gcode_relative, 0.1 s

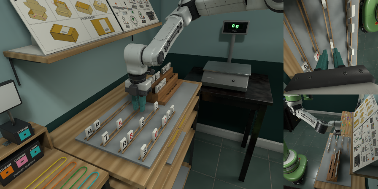R 770 42 117, 0 0 -100, -99 12 0, 21. Base. Camera 511 657 520, 33 -83 -46, -94 -35 -4

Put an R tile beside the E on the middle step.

G91 G1 X2.4 Y23.7 Z-5.9
